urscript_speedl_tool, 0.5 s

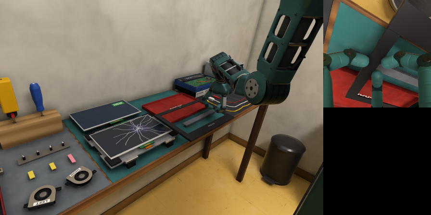R 273 402 804, -7 100 1, -74 -5 -67, 21, tips 0 -23 136, 14 8 136, -15 9 136. Base. Camera 1269, 3 45 89, 100 -6 0

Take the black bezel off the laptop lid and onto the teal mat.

speedl(in_tool([0.035, -0.117, 0.058, 0.02, -0.16, -0.01]), a=5)
rq_move(243)
set_thumb([0.000, 0.000, 0.000])
set_index([0.000, 0.000, 0.000])
set_middle([0.000, 0.000, 0.000])
set_base([0.000, 0.000, 0.000])
